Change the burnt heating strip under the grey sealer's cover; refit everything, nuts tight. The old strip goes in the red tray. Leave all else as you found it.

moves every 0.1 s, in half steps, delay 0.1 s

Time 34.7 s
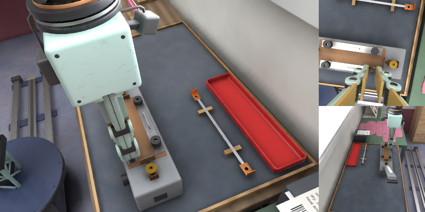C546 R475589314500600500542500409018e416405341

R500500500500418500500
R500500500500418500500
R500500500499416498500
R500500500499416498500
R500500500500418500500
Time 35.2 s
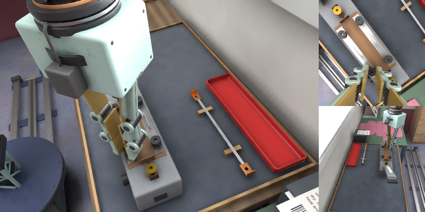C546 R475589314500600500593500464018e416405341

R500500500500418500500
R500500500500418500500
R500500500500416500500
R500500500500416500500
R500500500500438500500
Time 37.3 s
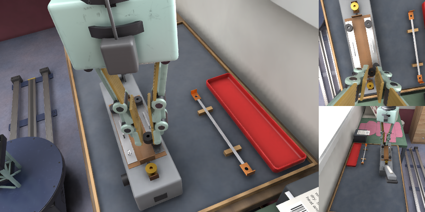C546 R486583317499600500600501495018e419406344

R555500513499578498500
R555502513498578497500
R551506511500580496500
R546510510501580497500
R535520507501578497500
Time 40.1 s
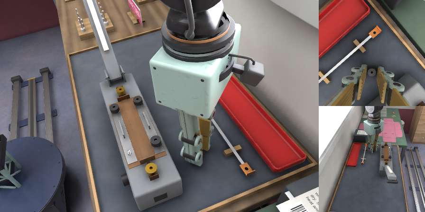C546 R506605321500600500451500413027e437428345

R500468500500518500500
R500472500500538500500
R500472500501558502500
R500464500501572502500
R502462499500578500500
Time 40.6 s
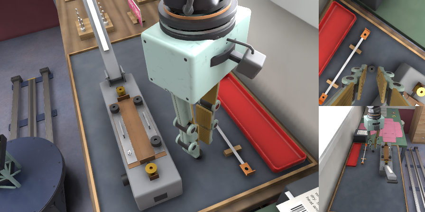C546 R506598321500600500431500428027e434423346

R500462500500578500500
R498462501500578500500
R497466499501578502500
R493468500501578502500
R489472497500578500500
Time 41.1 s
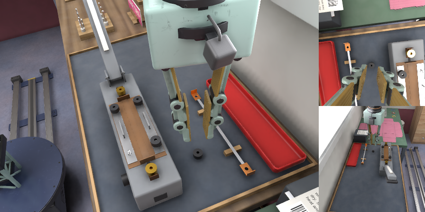C546 R506588321500600500400500499027e430417347

R483478499500578500500
R479484496500578500500
R475488497501578502500
R470490497501576502500
R467494496501578502500
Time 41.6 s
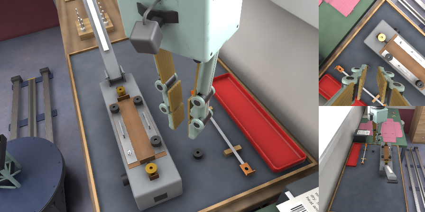C546 R500582320500600500425500566027e425412348

R463498497500578500500
R462498495500578500500
R462500495501576502500
R465502496501572502500
R467502496499564503500
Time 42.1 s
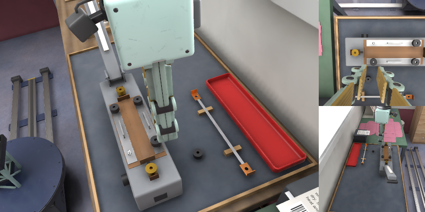C546 R491582319501600500486500599027e420407346

R477506497499544503500
R492512498501522502500
R497510499
hold
hold
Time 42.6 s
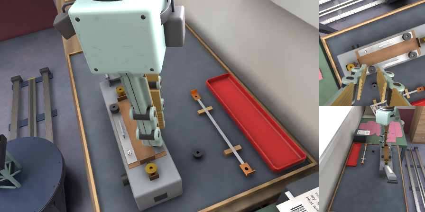C546 R487584319500600500514500599027e419406345

hold
hold
R500512500
R500522500
R500526500
R500522500
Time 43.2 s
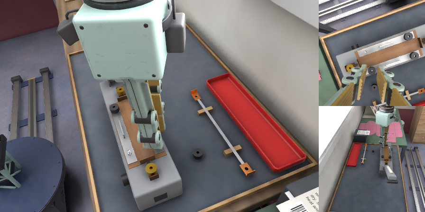C546 R487587319500600500513500599027e420408345

hold
hold
R500498500
R500500500499500498473
hold
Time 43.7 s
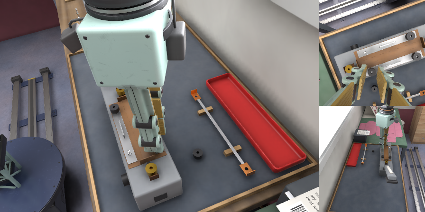C546 R487589319500600500513500599027e422409344

hold
hold
hold
hold
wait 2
R500500500500466500500
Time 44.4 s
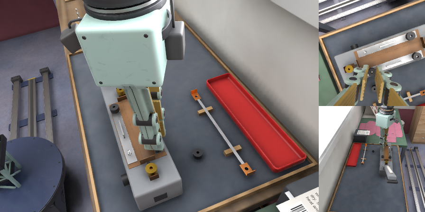C546 R487589319501600500513500599018e422409344

R500500500500432500500
R500500500500418500500
R500500500498418501500
R501500502498416501500
R501500502500416500500
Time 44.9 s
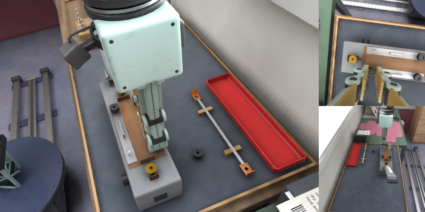C546 R487589319500600500460500592018e422409344

R500500500500416500500
R500500500500418500500
R500500500500418500500
R500500500500418500500
R501500502500416500500
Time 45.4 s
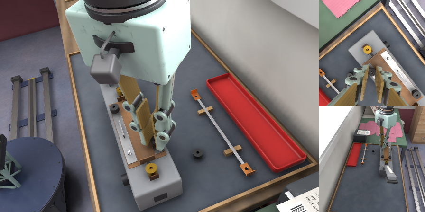C546 R487589319500600500407500538018e422409344

R501500502500416500500
R501500502500418500500
R500500500500418500500
R500500500500418500500
R500500500500416500500
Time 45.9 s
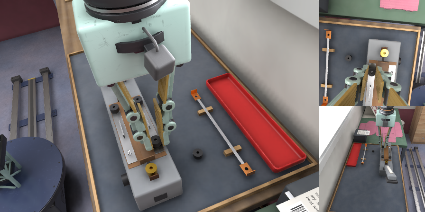C546 R487589319500600500407500463018e422409344

R501500502500416500500
R501500502500418500500
R500500500500418500500
R500500500500416500500
R500500500498416501500
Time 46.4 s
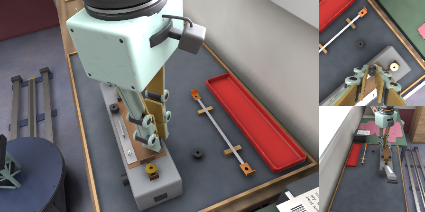C546 R487589319500600500459500409018e422409344

R500500500498418501500
R500500500500418500500
R500500500500418500500
R500500500500416500500
R500500500500416500500
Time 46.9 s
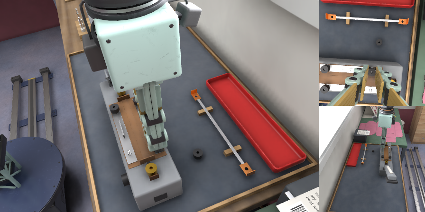C546 R487589319500600500534500406018e422409344

R500500500500418500500
R500500500500418500500
R500500500500418500500
R500500500500416500500
R500500500500416500500
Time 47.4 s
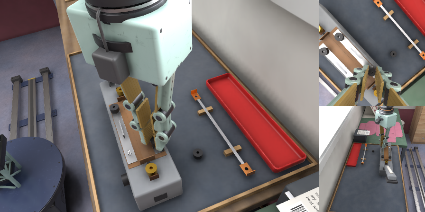C546 R487589319500600500590500456018e422409344

R500500500500418500500
R500500500500418500500
R500500500500418500500
R500500500500418500500
R500500500500418500500
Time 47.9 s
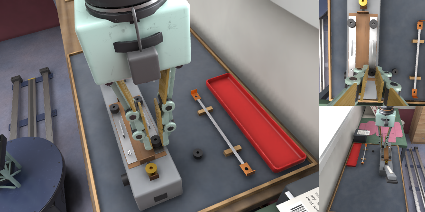C546 R487589319500600500595500531018e422409345

R500500500500416500500
R500500500500426500510
R500500500500458500500
hold
hold
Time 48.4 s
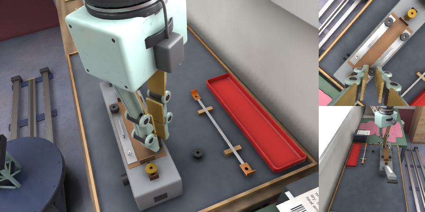C546 R487589319500600500557500582022e422409345

R500500500500510500500
R500500500500540500500
R500500500500568500500
R500500500500582500500
R500500500500582500500
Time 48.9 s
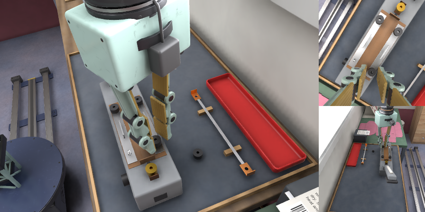C546 R487589319500600500577500564028e422409345

R500500500500582500500
R500500500500582500500
R500500500500582500500
R500500500500580500500
R500500500500580500500
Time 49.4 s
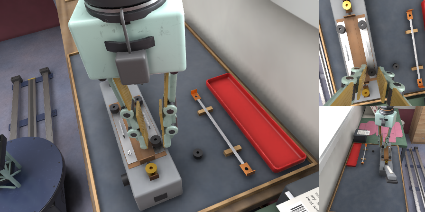C546 R487589319500600500600500494028e422409344

R500500500500582500500
R500500500500582500500
R500500500500582500500
R500500500500582500500
R500500500500580500500
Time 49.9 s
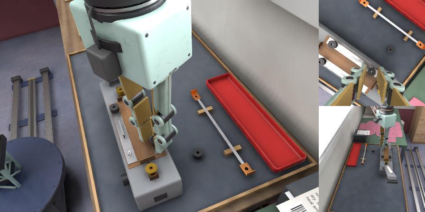C546 R487589319500600500568500427028e422409345

R500500500500580500500
R500500500500582500500
R500500500500582500500
R500500500500582500500
R500500500500580500500
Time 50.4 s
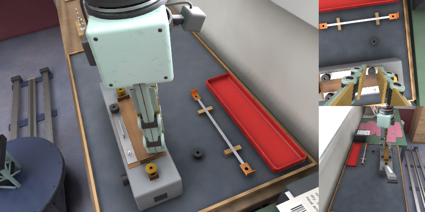C546 R487589319500600500500500400028e422409345

R500500500500580500500
R500500500500582500500
R500500500500582500500
R500500500500580500500
R500500500500580500500
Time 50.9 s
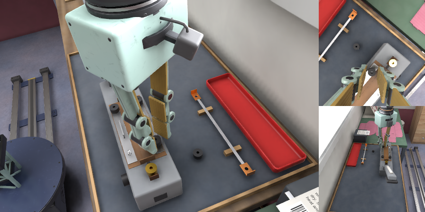C546 R487589319500600500431500427028e422409345

R500500500502582499500
R500500500502582499500
R500500500500582500500
R501500502500582500500
R500500500500580500500
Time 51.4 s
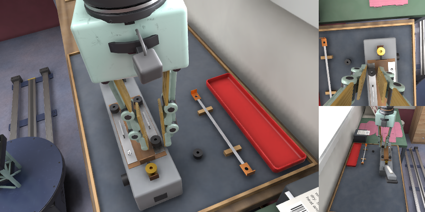C546 R487589319500600500400500494028e422409344

R500500500500580500500
R500500500500582500500
R500500500500582500500
R500500500500582500500
R500500500500582500500
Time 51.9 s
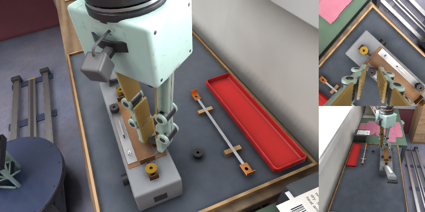C546 R487589319500600500423500564028e422409345

R500500500500580500500
R500500500500578500500
R500500500500554500500
R500500500500524500500
hold
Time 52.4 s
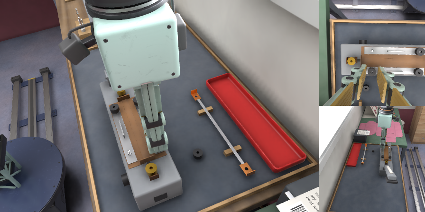C546 R487589319500600500481500598028e422409345

R500500500500498500472
hold
hold
hold
hold
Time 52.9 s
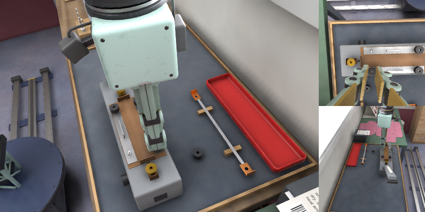C546 R487589319500600500482500598018e422409345

hold
hold
hold
R500500500500466500500
R500500500500434500500
R500500500500420500500
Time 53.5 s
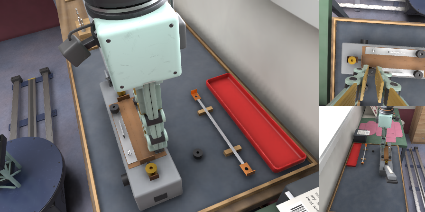C546 R487589319500600500466500594018e422409344

R500500500500418500500
R500500500500418500500
R500500500500420500500
R500500500500418500500
R500500500500418500500
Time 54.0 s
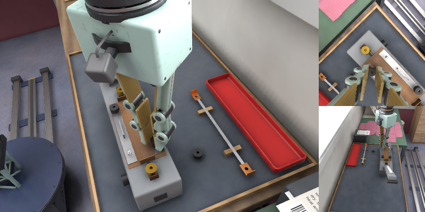C546 R487589319500600500411500546018e422409345

R500500500500418500500
R500500500500420500500
R500500500500418500500
R500500500500418500500
R500500500500420500500
